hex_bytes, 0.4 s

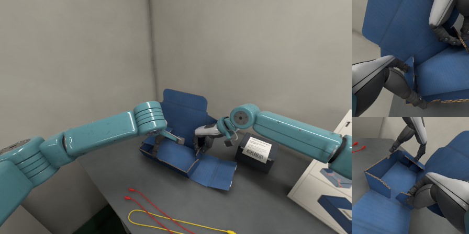R 95 398 398, -9 99 -5, -77 -4 64, 0, tips 13 43 123, 19 54 125, 5 55 125. L -69 360 409, -18 98 12, -12 10 -99, 96, tips 16 8 124, 21 -103 125, 4 -102 125. Base. Head 8 31. Camera 1244, 0 52 85, 100 0 0

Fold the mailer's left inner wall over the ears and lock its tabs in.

800800800800800800FFF80080080080080080080080080080786D7FD7E77F075F285800800800800800800800800800800800800800800
